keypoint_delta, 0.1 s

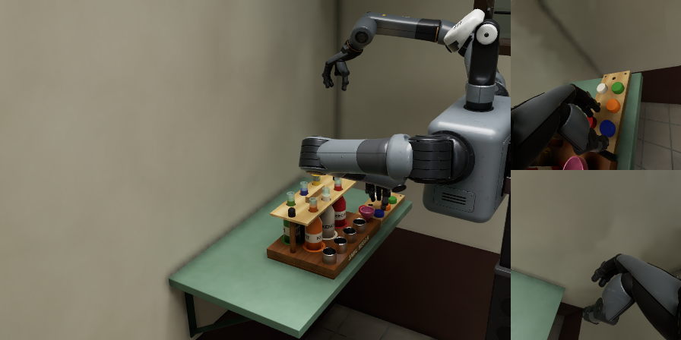R 257 556 1922, 0 100 0, -65 0 76, 50, tips 16 13 124, 27 80 125, 6 80 124, -13 40 66. L 368 885 1652, 0 100 0, 18 0 -98, 47, tips 17 -15 123, 26 -78 125, 6 -79 125, -13 -40 66. Base. Camera 960, -2 41 91, 100 5 0

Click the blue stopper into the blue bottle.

R500500500496499503502499496t500500500i500500500m500499500r500500500 L501507500500500501500500501t500500500i500500500m500500500r500500500 B500500500
